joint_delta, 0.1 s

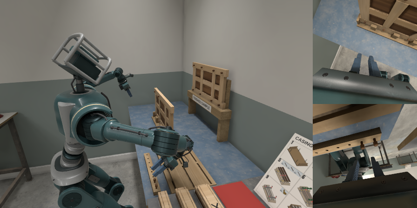R joints 94 57 -124 99 128 -91 47, 284 -276 91, -74 20 -64, -26 -97 0, 35. L joints 81 86 -58 122 83 -95 28, 407 401 298, 40 10 -91, -7 -99 -14, 22. Torso joints 339. Base. Camera -16 -929 692, 42 85 -33, 89 -45 -3

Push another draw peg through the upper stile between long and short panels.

R492497499493496504493500 L500500500500500500500500 B500500500
